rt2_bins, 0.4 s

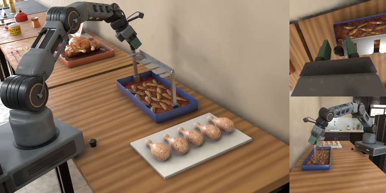R 717 157 212, 47 -18 -86, -35 -93 0, 44. Base. Camera -411 -1056 734, 62 65 -44, 69 -72 -10

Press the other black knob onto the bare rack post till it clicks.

0 105 132 147 134 142 126 137 128 128 128
